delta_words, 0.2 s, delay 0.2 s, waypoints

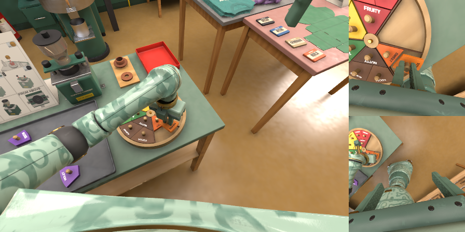R 220 112 224, 0 100 0, 100 0 -7, 110. L -24 520 302, 1 100 0, 90 0 -43, 13. Base. Camera 1397, 0 85 53, 100 0 0

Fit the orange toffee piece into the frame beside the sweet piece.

R left 1 tipaway 0 L right 1 down 19 tipaway 0 close 13 B500500500
